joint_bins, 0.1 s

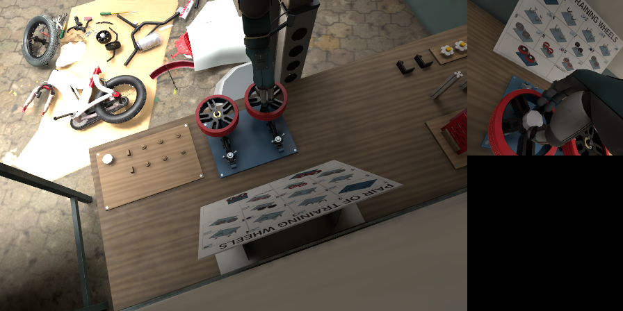R joints -76 45 135 -38 5, 145 407 133, -5 1 -100, 31 95 0, 37, tips 15 21 124, 24 73 126, 6 73 125. Torso joints 820. Base. Camera 328 808 825, -5 -35 -94, -94 33 -7

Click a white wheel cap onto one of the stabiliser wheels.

128 130 127 127 128 97 128 128 128 128 128 128 128 128 128 128 128 128 128
